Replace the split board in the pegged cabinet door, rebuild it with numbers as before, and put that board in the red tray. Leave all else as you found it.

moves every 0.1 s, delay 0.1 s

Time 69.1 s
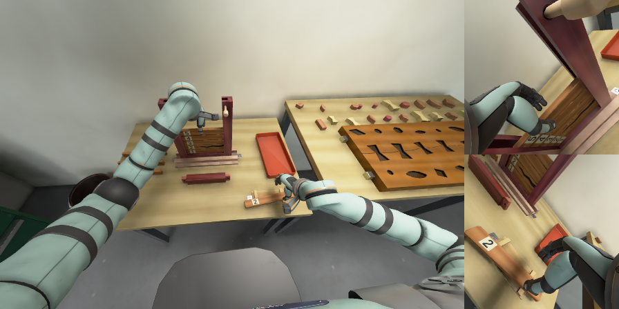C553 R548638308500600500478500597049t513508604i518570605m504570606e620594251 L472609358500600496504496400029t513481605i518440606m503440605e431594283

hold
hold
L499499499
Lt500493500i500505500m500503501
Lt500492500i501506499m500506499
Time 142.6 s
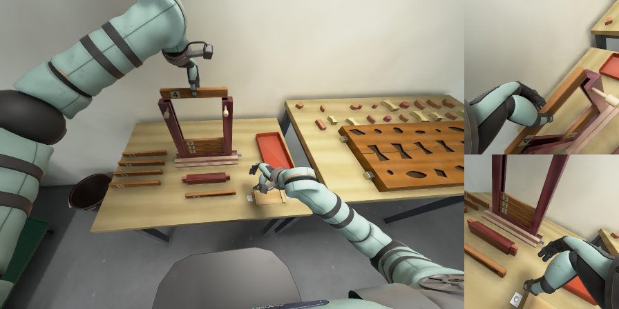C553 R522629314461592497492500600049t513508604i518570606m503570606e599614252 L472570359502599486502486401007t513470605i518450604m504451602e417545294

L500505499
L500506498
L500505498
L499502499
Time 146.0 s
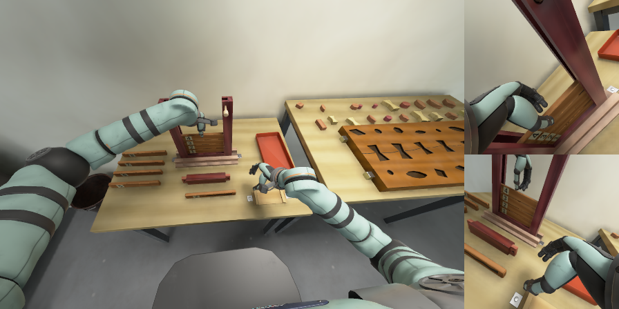C553 R522629314461592497492500600049t513508604i518570606m503570606e599614252 L472610355503600497504497400021t513476605i518443604m504443603e411572288

L480509460i499500501
L466517468499500501500
L459520474
L457521477
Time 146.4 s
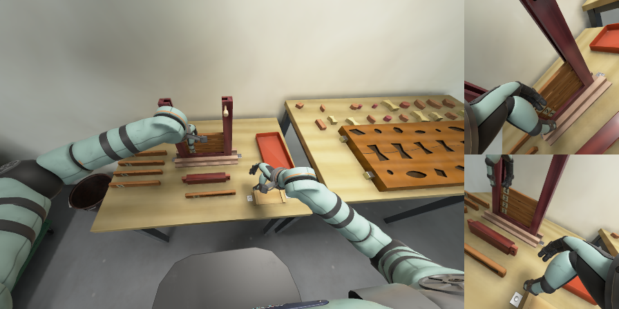C553 R522629314461592497492500600049t513508604i518570606m503570606e599614253 L464613339502600497504497400031t513483605i518439605m504439605e398574280

L456521480
L456521482500500501500
L456521484
L455520487
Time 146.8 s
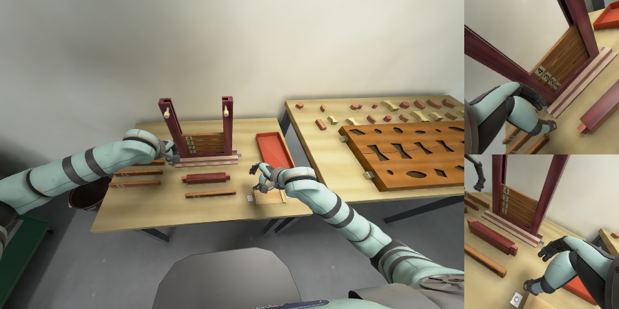C553 R522629314461592497492500600049t513508604i518570606m503570606e600614253 L445623330502600497504497400030t513483605i517440606m504439605e384576265

L454520489
L454521490500499501500e483490472
L454520490
L455520490500500501500
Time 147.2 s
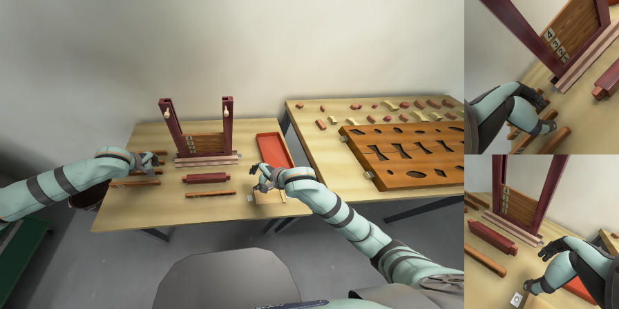C553 R522629314461592497492500600049t513508604i518570606m503570606e600614253 L424633326501600497505497400030t513483605i517440606m504439605e374573250

L457519491
L460517493500500501500
L470512494
L481507496
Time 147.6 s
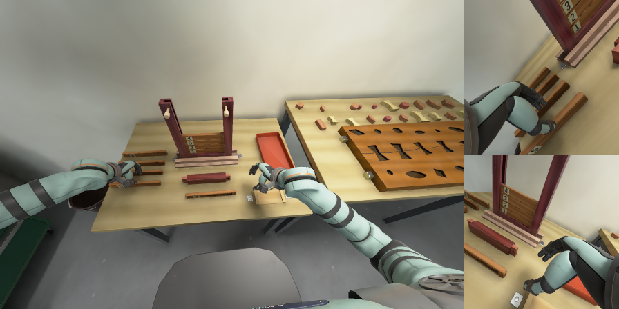C553 R522629314461592497492500600049t513508604i518570606m503570606e600614253 L405642322500600497504497400030t513483605i517440606m504439605e370570241

L491503498
hold
L501498499
hold
hold
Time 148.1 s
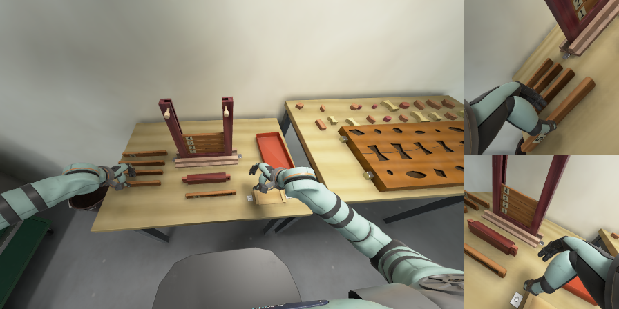C553 R522629314461592497492500600049t513508604i518570606m503570606e600614253 L400645321500600497504497400030t513483605i517440606m504439605e369569239

hold
L502498499
hold
L502498500
hold
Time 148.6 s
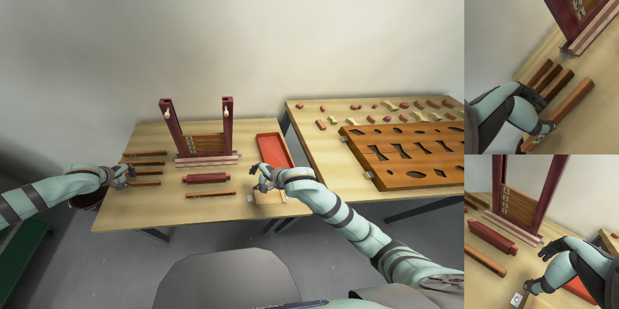C553 R522629314461592497492500600049t513508604i518570606m503570606e600614253 L400645321500600497504497400030t513483605i517440606m504439605e370569239

hold
hold
L500503498500501500500
L499509498500501499500
L500513498500501499500
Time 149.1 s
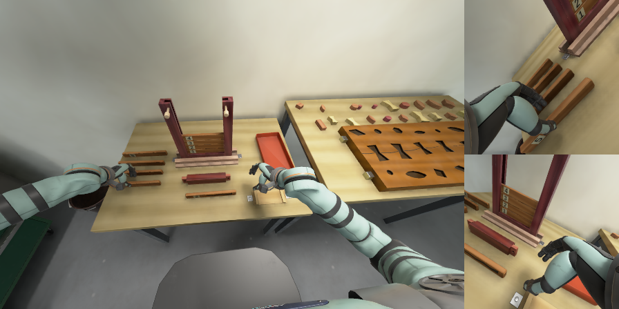C553 R522629314461592497492500600049t513508604i518570606m503570606e600614253 L400645321500600496504496400030t513483605i517440606m504439605e370570239

L500514499500501499500
L500512499
L501509499
L501505499
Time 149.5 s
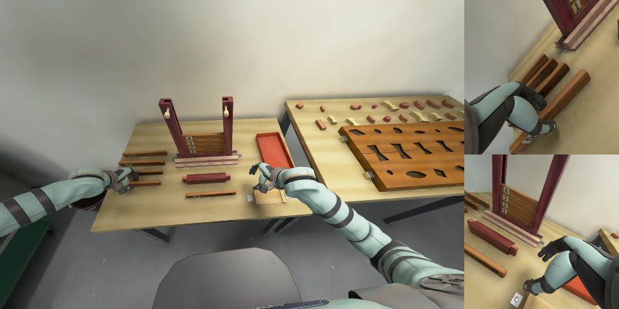C553 R522629314461592497492500600049t513508604i518570606m503570606e600614253 L400652321502600496503496400030t513483605i517440606m504439605e371573239

hold
hold
hold
Lt500494501i501503501m499504501
Lt500491500i501507499m500507498
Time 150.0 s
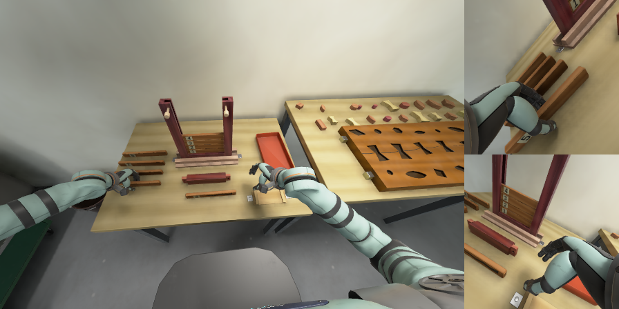C553 R522629314461592497492500600049t513508604i518570606m503570606e600614253 L400654321502600496503496400030t513482605i517440606m504439605e371575239

L501498499t501491500i501507499
Lt501489498i500507498m500507497
Lt502489498i500507498m500506498
Lt502489498i500507498m500505499
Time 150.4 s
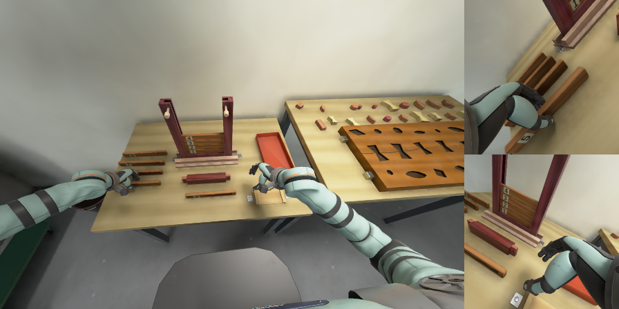C553 R522629314461592497492500600049t513508604i518570606m503570606e600614253 L400654321502600496503496400012t513472605i518447605m503447603e371575239

Lt501490498i500507498m500505499
Lt501489497m500506498
Lt500488496i499507497
hold
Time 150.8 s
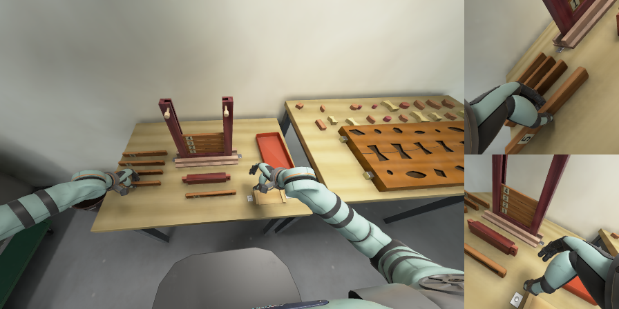C553 R522629314461592497492500600049t513508604i518570606m503570606e600614253 L400653321502600496503496400007t514470605i519449604m503450603e371575239

Li499506498
hold
L500497499
L500490499
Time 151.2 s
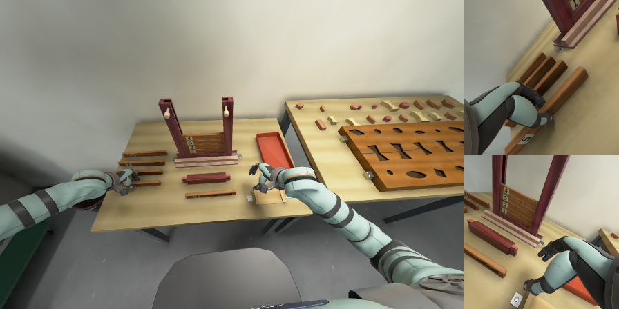C553 R522629314461592497492500600049t513508604i518570606m503570606e600614253 L400653321502600496503496400007t514469605i518449604m503450603e371575239

L501481500
L502473500
L504467500
L511462502499500500500
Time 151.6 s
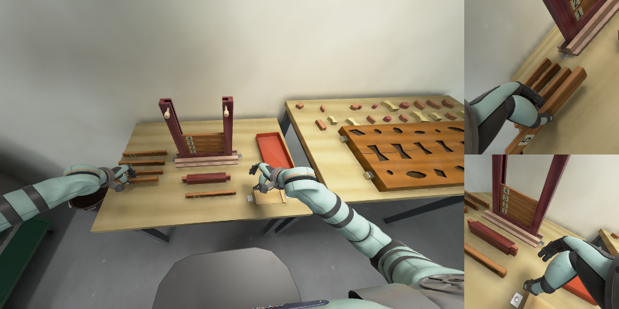C553 R522629314461592497492500600049t513508604i518570606m503570606e600614253 L400645321502600497503496400007t514469605i518449604m503450603e370570239

L518458506
L524455508
L527453509499500500500
L527452509
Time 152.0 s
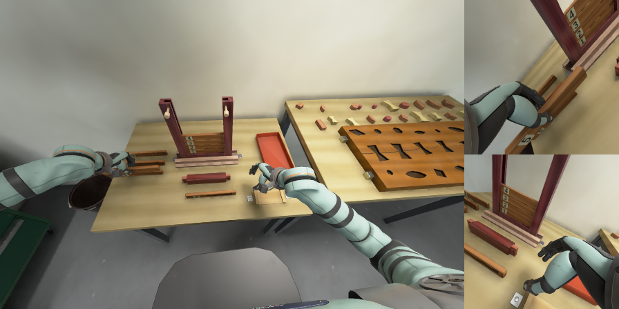C553 R522629314461592497492500600049t513508604i518570606m503570606e600614253 L408626324501600496503496400007t514469605i518449604m503450603e369562241

L527452509499500500500
L527452509e507484522
L527452509499500500500
L528452508
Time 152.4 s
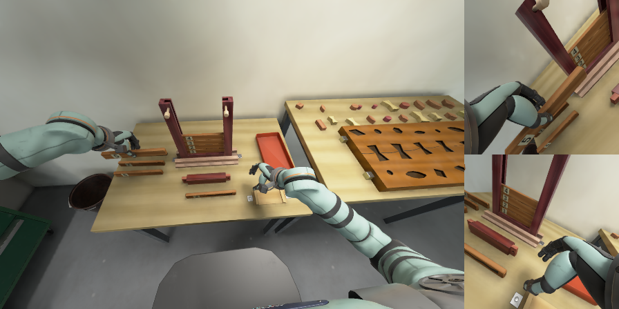C553 R522629314461592497492500600049t513508604i518570606m503570606e600614253 L420605328501600494503494400007t514469605i518449604m503450603e371555250

L528453508499500500500
L527453509499499500500
L527453510499499500500
L529454511499500500500
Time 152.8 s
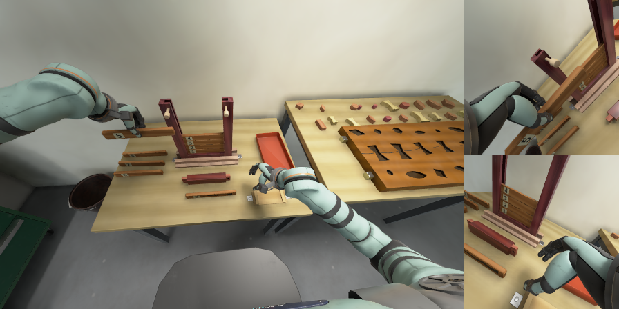C553 R522629314461592497492500600049t513508604i518570606m503570606e600614253 L432585332501600493504493400007t514469605i518449604m503450603e376548261

L532457513
L536465517499500500500
L540474522
L542486528
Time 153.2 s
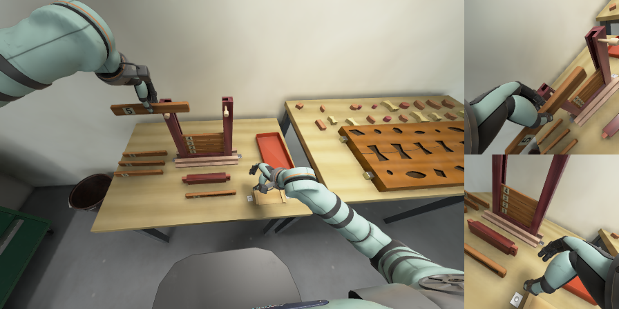C553 R522629314461592497492500600049t513508604i518570606m503570606e600614253 L447568340501600491504490401007t514469605i518449604m503450603e387540275

L543496530500500500500
L541501530
L537503528500499500500
L528503520
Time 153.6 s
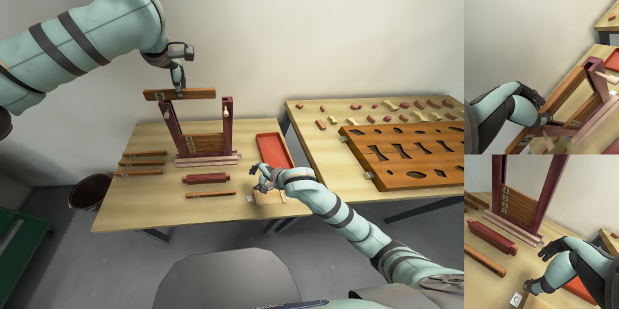C553 R522629314461592497492500600049t513508604i518570606m503570606e599614252 L465567353500599489504489401007t514469605i518449604m503450603e406537289

L518503513501500500500
L508501506
hold
hold
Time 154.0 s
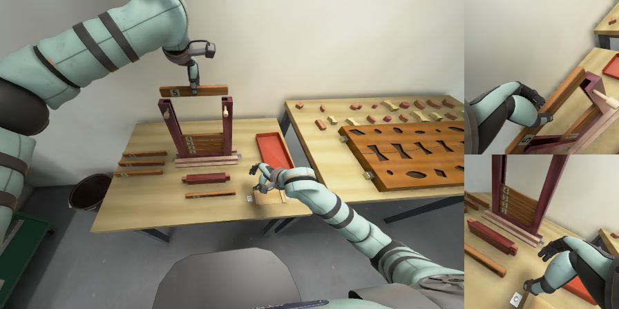C553 R522629314461592497492500600049t513508604i518570606m503570606e599614252 L472568358500599489505489401007t514469605i518449604m503450603e416538293

hold
hold
L499499498
hold
hold
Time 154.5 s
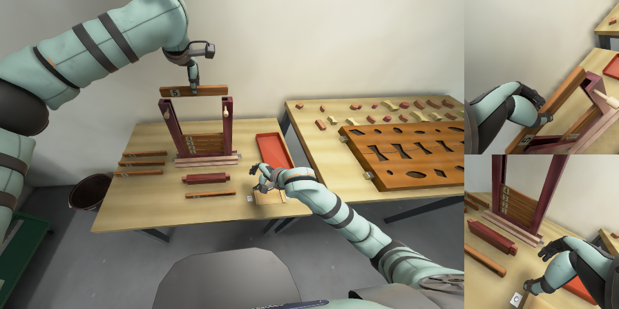C553 R522629314461592497492500600049t513508604i518570606m503570606e599614252 L472568358500599489505489401007t514469605i518449604m503450603e416538293

L498502499501501499500
L498505499501503499500
L498506498501503499500
L499506498501503499500
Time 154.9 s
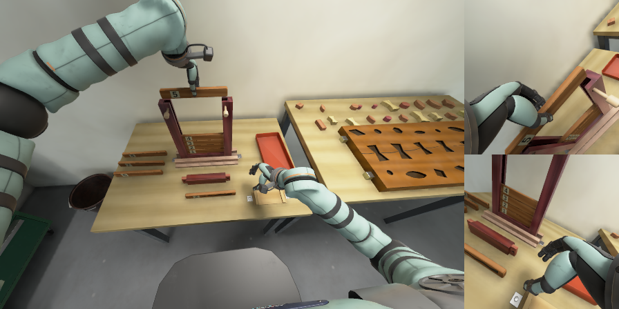C553 R522629314461592497492500600049t513508604i518570606m503570606e599614252 L472569358501600490502490401007t514469605i518449604m503450603e415540293

L499506498501502499500
L499506499
L500505499
L500504499
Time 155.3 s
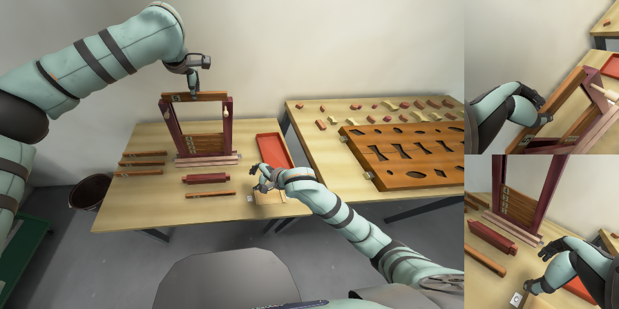C553 R522629314461592497492500600049t513508604i518570606m503570606e600614252 L472573358502600491500491400007t514469605i518449604m503450603e413542293

hold
hold
hold
L500502498
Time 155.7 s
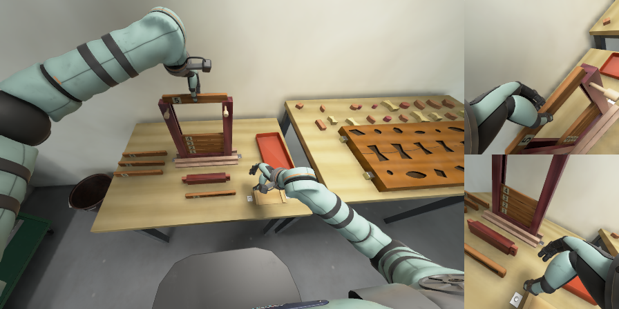C553 R522629314461592497492500600049t513508604i518570606m503570606e599614252 L472574358502600491500491400007t514469605i518449604m503450603e413543293

L500507498
L500512499
L500517499
L500523498502499500500
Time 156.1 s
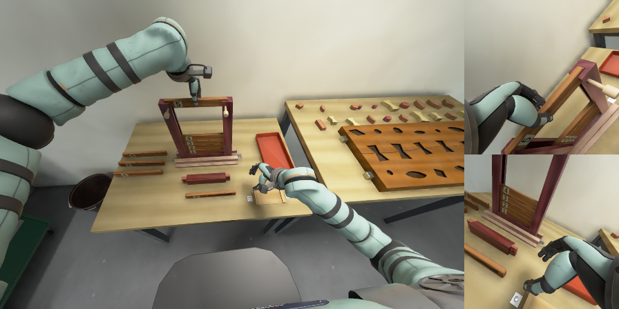C553 R522629314461592497492500600049t513508604i518570606m503570606e599614252 L472579358502600491500491400007t514469605i518449604m503450603e413545293

L500528498503497500500
L499532498503497500500
L500536498503497500500
L500538498
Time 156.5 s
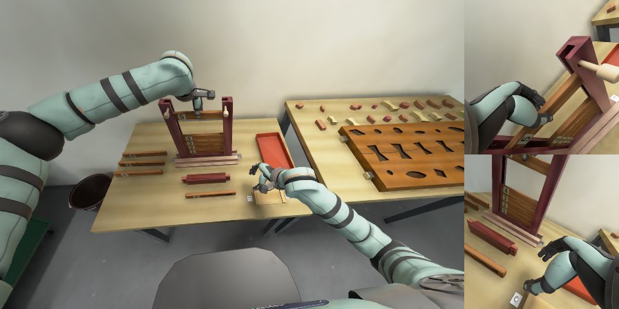C553 R522629314461592497492500600049t513508604i518570606m503570606e599614252 L472593358502600495503495400007t514469605i518449604m503450603e412553292

L500536498
L499529499501500500500
L499521499
L500514498
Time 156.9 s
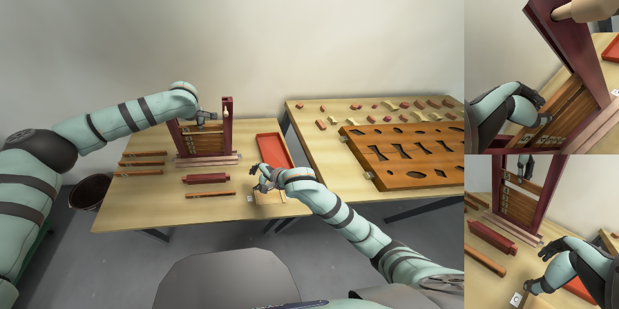C553 R522629314461592497492500600049t513508604i518570606m503570606e599614252 L472608358502600496504496400007t513469605i518449604m503450603e412562291

L500509498
hold
hold
Lt500491497i500505498m500504498
Lt500497499i500502499m500501499
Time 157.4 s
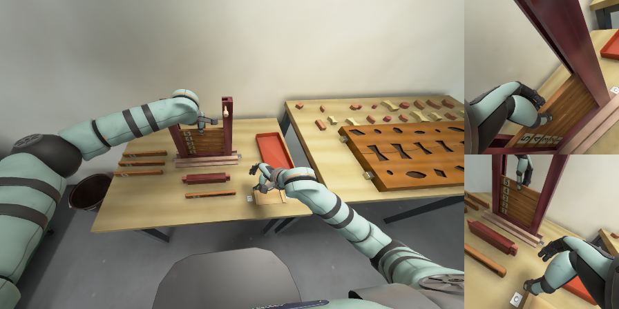C553 R522629314461592497492500600049t513508604i518570606m503570606e599614252 L472612358502600497504497400008t513470605i518449604m503449603e412565291

Lt500501500i500499500m500499500
L499498499t500501500i500499500m500499500
L499491499t500502500i500498500m500498500
L500483498t500502500i500497500m500498500
L501477491t500507500i500494501m500494501
L500476482t500511500i500492501m500491502
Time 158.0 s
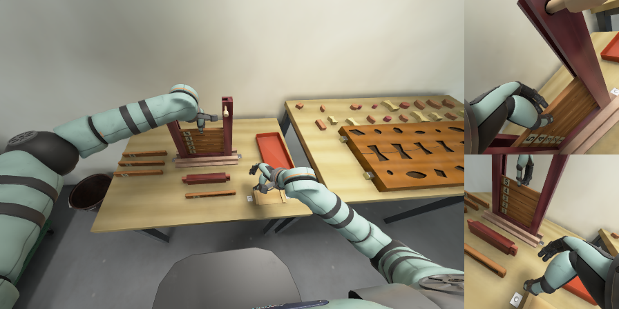C553 R522629314461592497492500600049t513508604i518570606m503570606e599614252 L472607357502600497504497400013t513472605i518446604m503447603e412563291

L498485469m501493502
L493499458i499497500m501497501
L479512460t500502500
L465520469
